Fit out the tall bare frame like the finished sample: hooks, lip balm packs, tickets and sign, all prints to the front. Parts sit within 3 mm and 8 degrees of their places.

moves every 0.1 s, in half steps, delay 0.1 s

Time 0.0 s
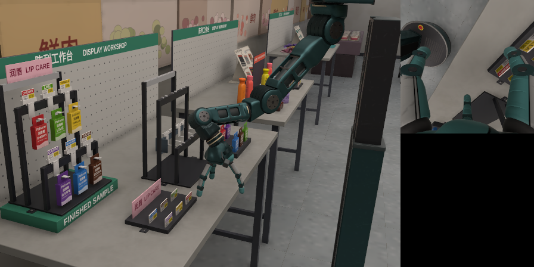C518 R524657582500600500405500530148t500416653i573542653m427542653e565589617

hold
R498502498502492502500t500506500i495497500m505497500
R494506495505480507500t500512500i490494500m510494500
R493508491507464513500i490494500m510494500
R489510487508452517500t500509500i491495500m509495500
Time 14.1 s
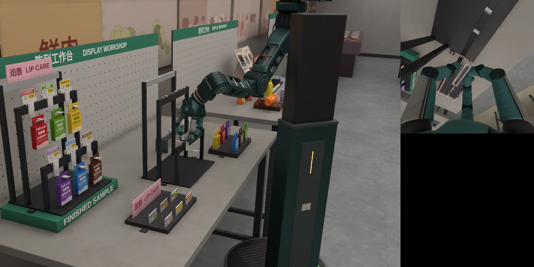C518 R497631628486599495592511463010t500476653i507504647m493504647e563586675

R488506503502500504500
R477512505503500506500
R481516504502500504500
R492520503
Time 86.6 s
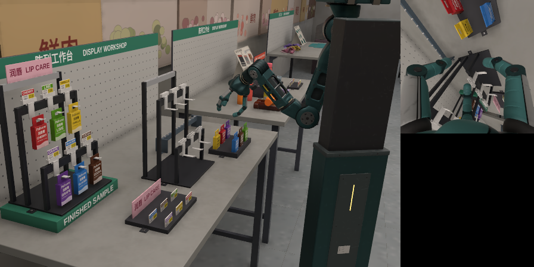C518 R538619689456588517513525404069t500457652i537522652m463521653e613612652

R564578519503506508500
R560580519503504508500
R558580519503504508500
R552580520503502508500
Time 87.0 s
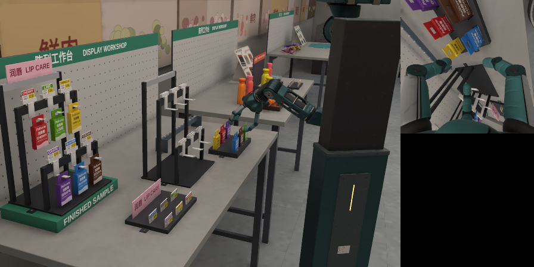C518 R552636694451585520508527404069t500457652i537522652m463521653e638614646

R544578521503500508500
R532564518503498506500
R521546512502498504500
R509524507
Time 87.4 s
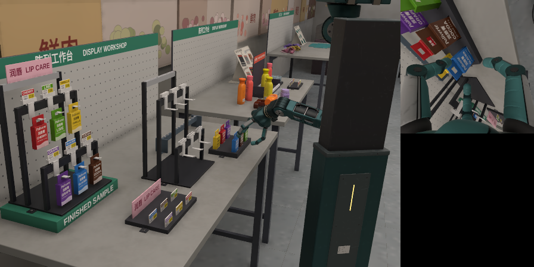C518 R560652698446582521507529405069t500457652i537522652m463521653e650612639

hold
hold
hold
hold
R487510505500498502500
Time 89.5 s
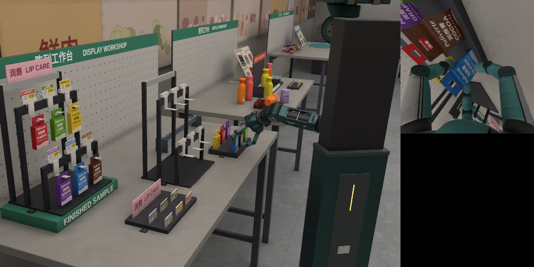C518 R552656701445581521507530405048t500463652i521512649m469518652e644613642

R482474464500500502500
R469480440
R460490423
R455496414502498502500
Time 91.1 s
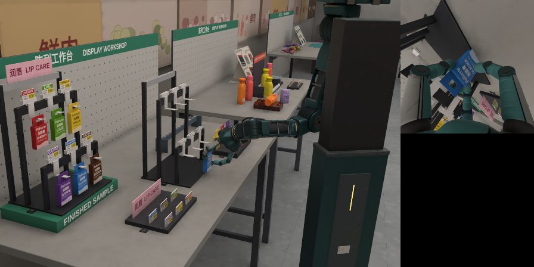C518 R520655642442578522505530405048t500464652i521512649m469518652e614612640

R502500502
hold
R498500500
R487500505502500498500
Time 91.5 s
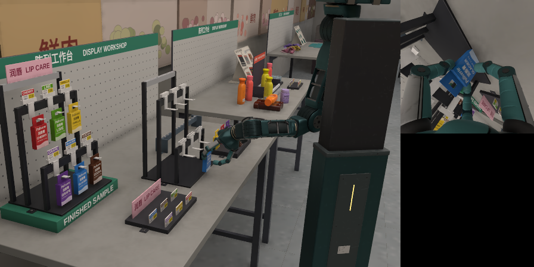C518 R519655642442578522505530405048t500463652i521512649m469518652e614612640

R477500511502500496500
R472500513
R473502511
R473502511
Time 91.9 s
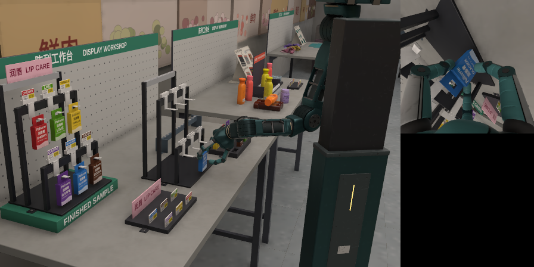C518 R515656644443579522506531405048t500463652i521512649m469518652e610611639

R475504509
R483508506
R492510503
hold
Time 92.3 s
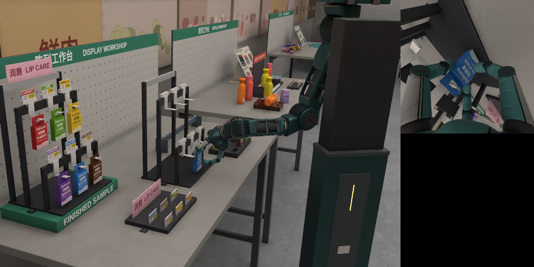C518 R510657645443579522506531405048t500463652i521512649m469518652e606610639

hold
hold
R500502500
Rt500507498m508494498
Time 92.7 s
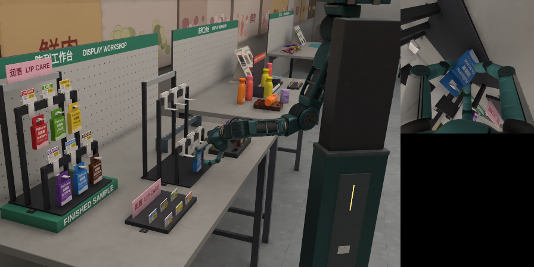C518 R510657646443579522506531405048t500464652i521512649m469518652e605610638

Rt500502500m503498500
Rt500499500m499500500
Rt500499500i501501500m499501500
Rt500498499i502501500m499501499
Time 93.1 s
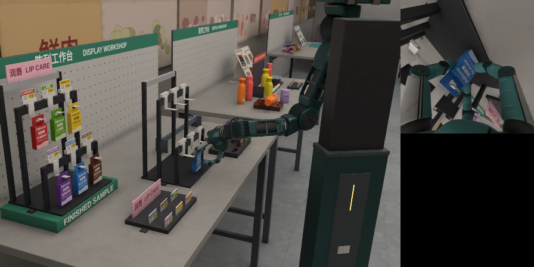C518 R510657646443579522506531405050t500462652i521512649m467519652e605610638

Rt500498500i503502501m498501500
Rt500496500i504502500m497502500
hold
Rt500499500i507504501m499501500
Ri509505502
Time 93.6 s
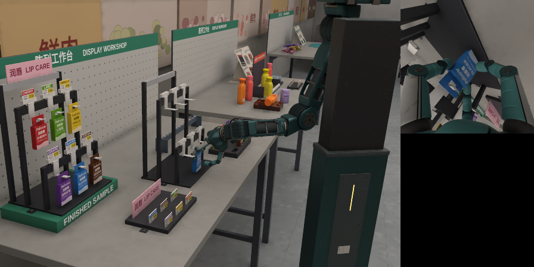C518 R510658646443579522506531405057t500458652i524514650m464521652e605610639

Ri509505502
Ri507504502
hold
hold
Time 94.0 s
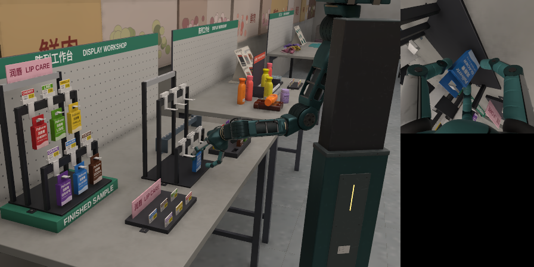C518 R510657646443579522506531405064t500458652i533519652m464521652e605610638

R515490494
R533482490t500498500i502501500m498501500
R547486493
R554492504502496498500i502501500
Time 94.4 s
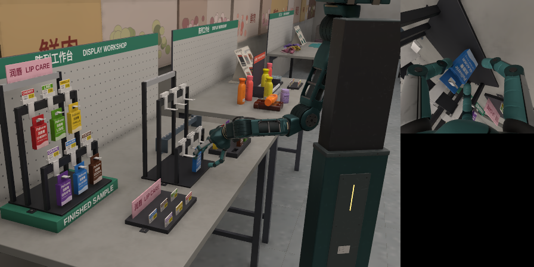C518 R513656644443579522506531405066t500458652i535520652m464521652e608611639

R565498530502494498500
R574502557
R572502577
R565498586500502498500
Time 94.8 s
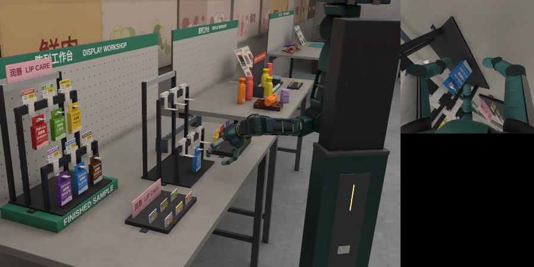C518 R527655650443579522509532406069t500457652i537521652m463522652e623614645

R560496587
R560496587500504500500
R560498589
R560498589500504500500
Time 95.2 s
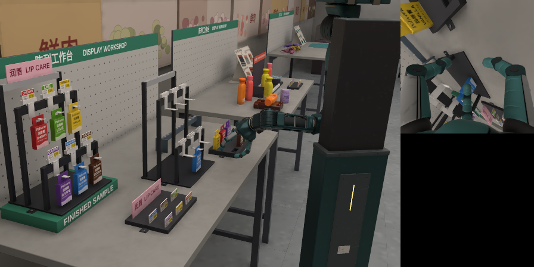C518 R541654669444580522508531405069t500457652i537521652m463522652e640614649

R558498589
R558498589502504500500
R556498593500504500500
R550498594
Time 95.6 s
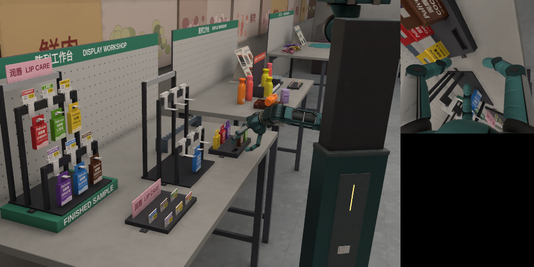C518 R554654689445580522506531405069t500457652i537521652m463522652e651612643

R546498594500502498500
R542500593
R531502578500500500500
R522502555
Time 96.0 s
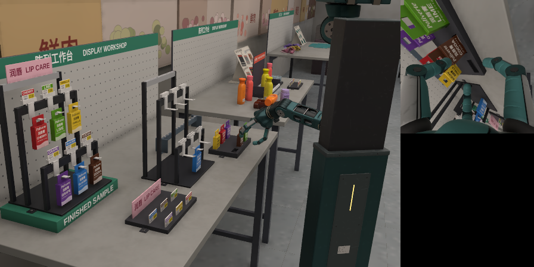C518 R564653709445581522505530405069t500457652i537521652m462522652e645612635

R513500528500500498500
hold
hold
hold
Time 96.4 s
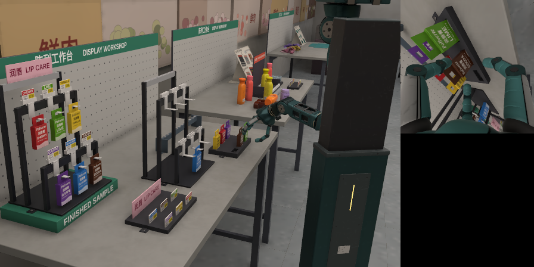C518 R567654717445581522506529405069t500457652i537521652m462522652e641613636

R500502500
R498504502
R489510505500498500500
R479518508
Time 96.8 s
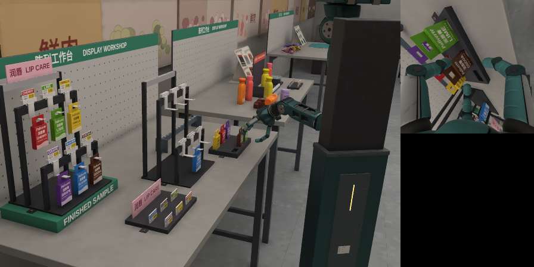C518 R567654717446581522506530405069t500457652i537521652m463522652e641613636

R475520509500498500500
R475518509t500502500i498499500m502499500
R477518507t500508500i493496500m507496500
R481514506t500512500i490494500m510494500
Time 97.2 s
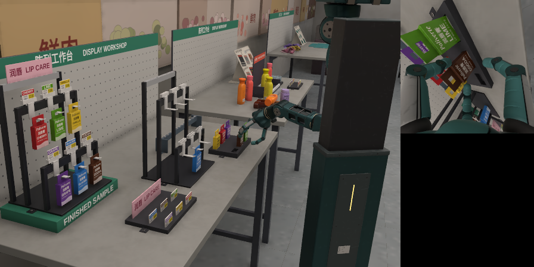C518 R562658719445581521507529405069t500457652i537521652m463522652e638614640

R490508503t500502500i496498500m503498500
Rt500504499i494497498m506496498
Rt500507498i492496497m510494497
Rt500509498
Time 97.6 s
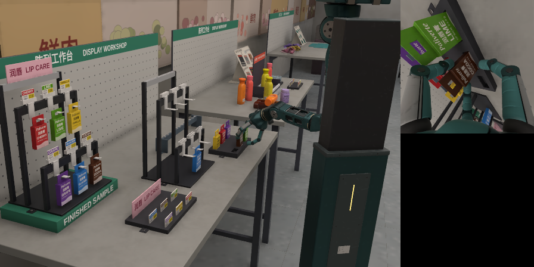C518 R560660720445581521507530405056t500462652i530517652m468519652e637614642

Rt500511497i493496498m511494497
hold
R500498500
R500488500m511493497
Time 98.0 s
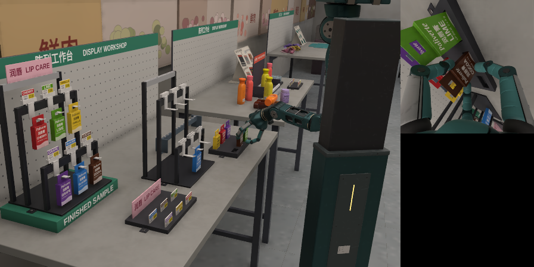C518 R560660720445581521507530405048t500463652i521512649m469518652e637614642

R500478500
R498472496
R493470487
R482474466500500502500
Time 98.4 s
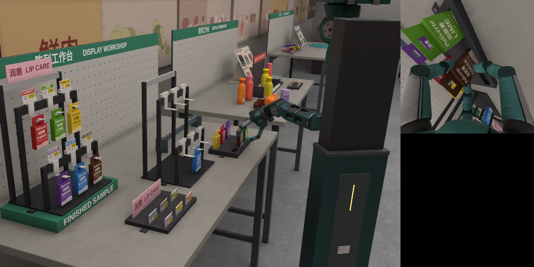C518 R560656719445581521507530405047t500463652i520512649m469518652e637614642

R470478442
R462484423500498502500
R459490415502498502500
R455496414502498502500
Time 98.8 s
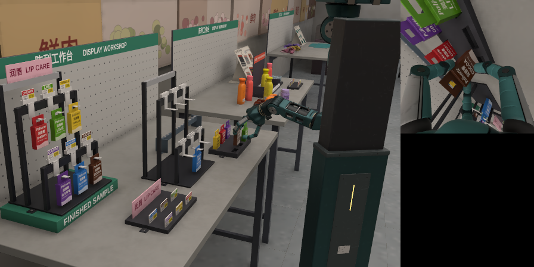C518 R554651708444580521507530405047t500463652i520512649m469518652e641613641

R455502414500498504500
R455506414
R455510414
R453514414
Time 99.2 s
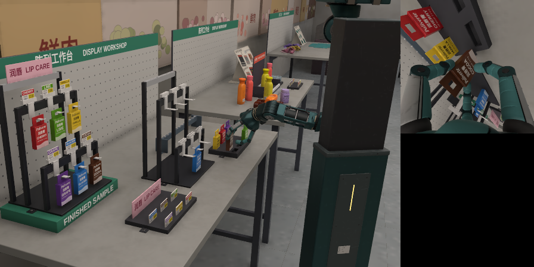C518 R544651689443579522507531405047t500463652i520512649m469518652e643613646

R451518414
R451516418500500502500
R452512426
R460508445498502500500
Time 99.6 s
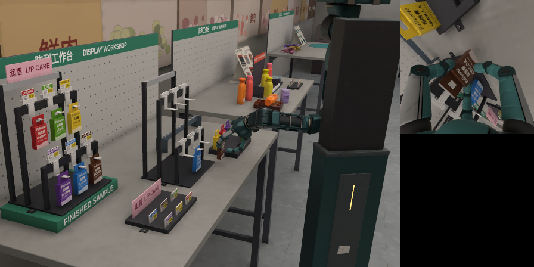C518 R534654670442579522506532405047t500463652i520512649m469518652e634614648

R470502462
R484500480
hold
hold
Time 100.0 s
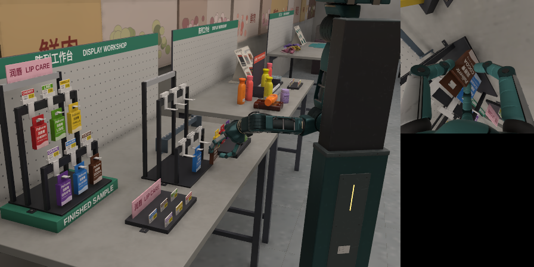C518 R527655661442579523505531405047t500463652i520512649m469518652e626614647

hold
Rt500509498m510492497
R498500502m510492497
R487500507m510492497
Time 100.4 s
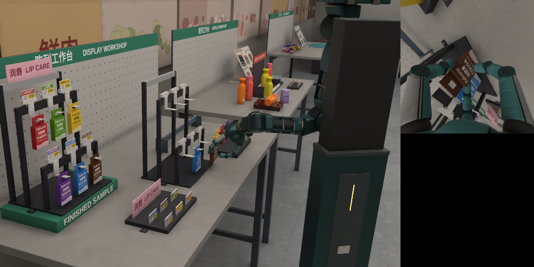C518 R527655661442579522506531405047t500463652i520512649m469518652e626614647

R477502509m510492497
R473502511m510492497
R473502511m510492497
R475502509m510492497
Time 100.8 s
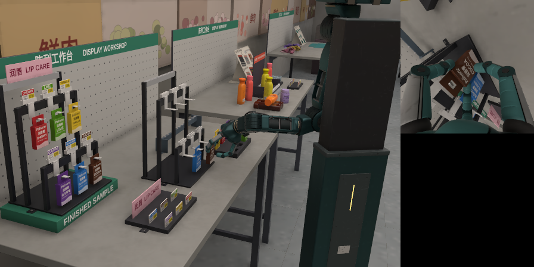C518 R523656663443579522506531405047t500463652i520512649m469518652e622614646

R477504509m510492497
R483508506m510492497
R492508503m510492497
R498506502m510492497
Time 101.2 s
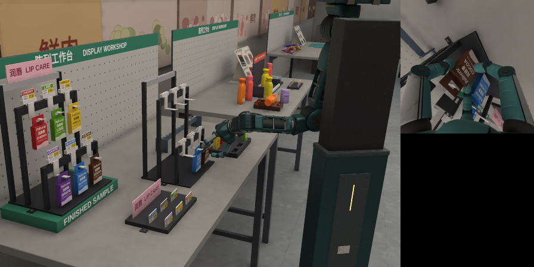C518 R518657665442579522506531405047t500464652i520512649m469518652e617613646

Rm510492497
Rm510492497
Rm510492497
Rt500507499m508494498
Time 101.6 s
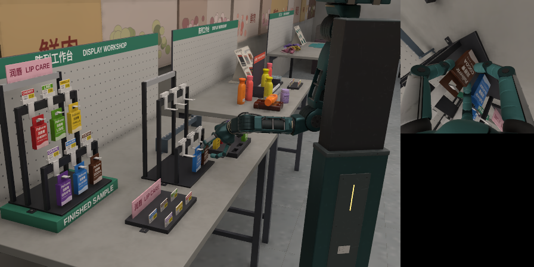C518 R518657665442579522506531405047t500464652i520512649m469518652e617613646

Rt500502499m503498499
Rt500499500i501500500m499500500
R500502500t500499500i501501500m499501500
Rt500499500i502501500m499501500
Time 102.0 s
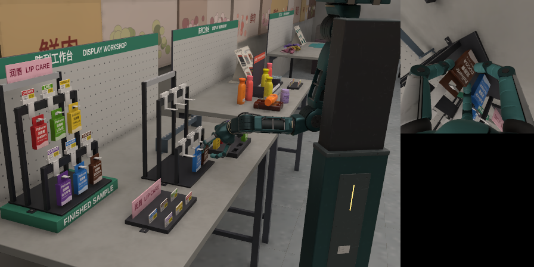C518 R518658665442579522506531405049t500462652i520512649m468519652e617613646

Rt500498500i503502500m498501500
Rt500496500i504502501m497502500
hold
Rt500498500i507504501m499501500
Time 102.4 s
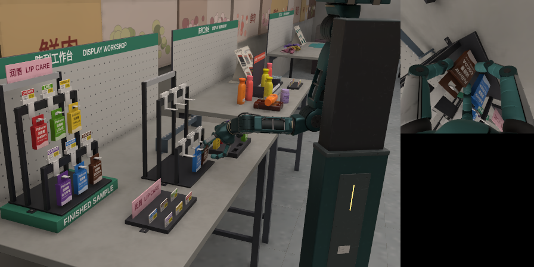C518 R518658665442579522506531405054t500460652i523513649m466520652e617613646

Rt500501500i509505502
Rt500501500i509505502
Ri507504502
hold
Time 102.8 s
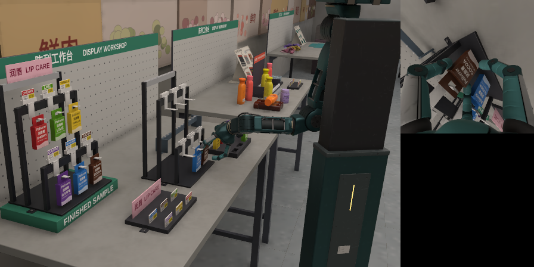C518 R518658665442579522506531405062t500459652i531518651m464521652e617613646

hold
R517490496
R533482490t500498500i503501500m498501500
R545486493500498500500
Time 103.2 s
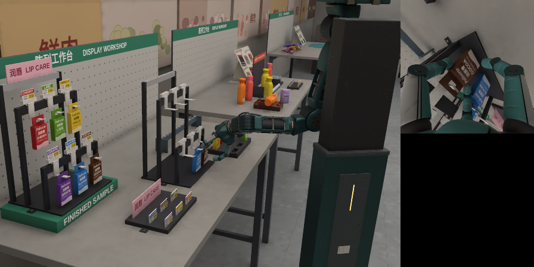C518 R519657665442579522506531405065t500459652i535520652m464521652e618613646

R552492504500496500500
R563498529500496498500
R572502557502496498500
R570502574
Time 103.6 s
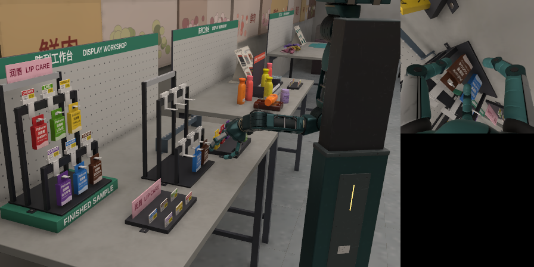C518 R530655666443579521508531405069t500457652i537521652m463522652e630614648

R567498582500502500500
R563496586500504498500
R558496587500504498500
R558496587500504500500
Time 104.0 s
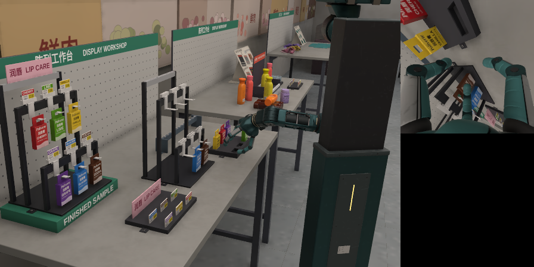C518 R545655684443580521508531405069t500457652i537522652m463522652e645613646

R560498587502504500500
R560498589502504498500
R558500591500504498500
R554498595
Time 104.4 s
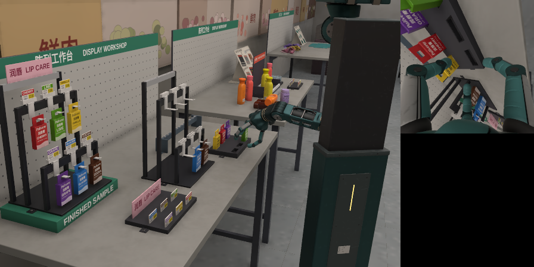C518 R558654703444580522507530405069t500457652i537522652m463522652e647612638

R552498594500504498500
R547498596500502498500
R542500591498500498500
R532502574498498498500
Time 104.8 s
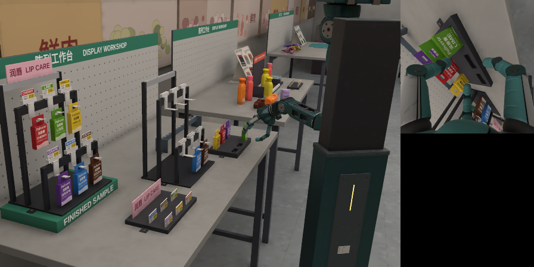C518 R569654724445580522505530405069t500457652i537522652m463522652e638613638

R520504551
R511502525
hold
hold
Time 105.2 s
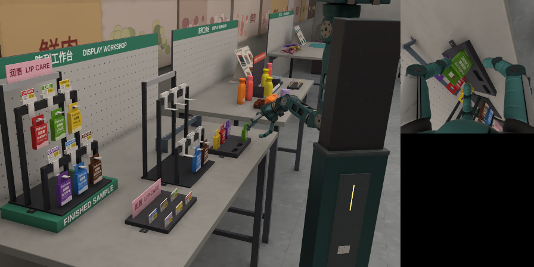C518 R574654736445581521506529404069t500457652i537522652m463522652e632614645

hold
hold
hold
hold
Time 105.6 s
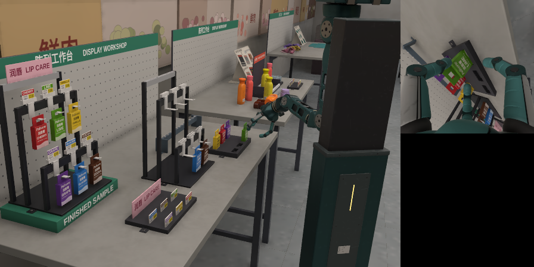C518 R575654735445581521506529405069t500457652i537522652m463522652e632614645

R498502500
hold
hold
hold
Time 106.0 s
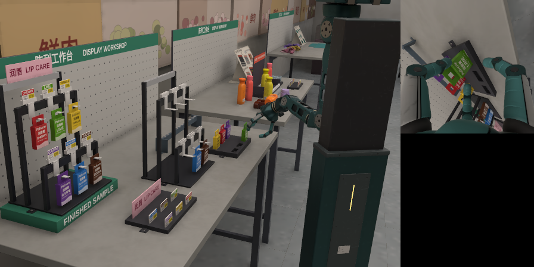C518 R574654735445581521506529405069t500457652i537522652m463522652e632614645

R487506505500498500500
R477514507
R475518509
R477518509t500503500i498499500m502499500
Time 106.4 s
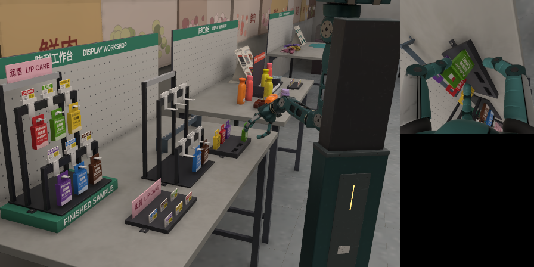C518 R571656736445581521507529405069t500457652i537522652m463522652e632614647

R479514508t500508500i493496500m507496500
R483512504t500511500i490494500m510494500
R490508503t500503499i495497499m504497499
Rt500505498i493496498m507496498
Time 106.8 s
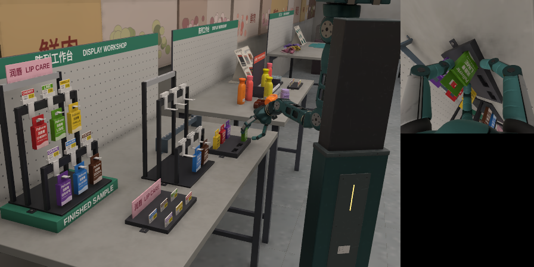C518 R567659738445581521507529405057t500463653i531518652m467519653e630614650

Rt500508497i492496497m510494496
Rm510494497
Rt500510498i494497498m511494497
Rm510494498
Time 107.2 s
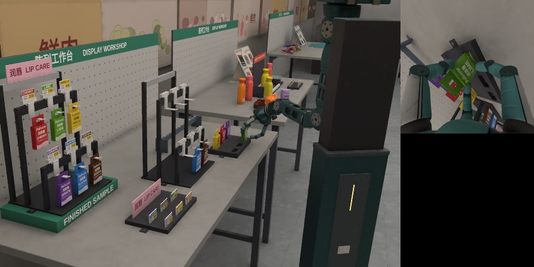C518 R567660738445581521507529405050t500463652i523513650m469518651e630614651

R500498500i498499500
R500488500
R498476500
R495468493
